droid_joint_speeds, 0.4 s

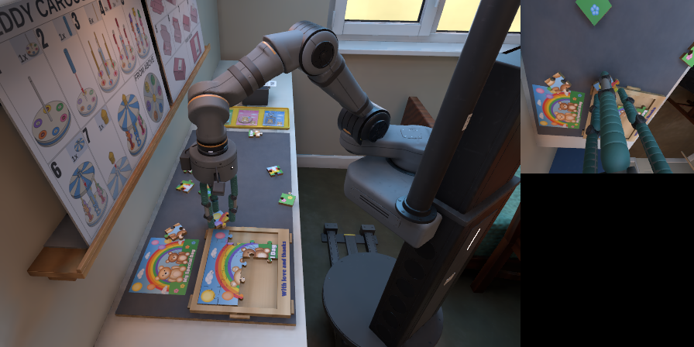R joints -45 -36 35 82 -20 74 42, 228 525 51, -1 0 -100, 33 -94 0, 46. Torso joints 581. Base. Camera -301 779 633, 64 -46 -61, -58 -82 1

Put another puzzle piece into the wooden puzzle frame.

[-0.07, -0.19, -0.13, 0.24, 0.05, -0.13, 1.72, 0.72, -0.001, 0.000, 0.000, 0.000]
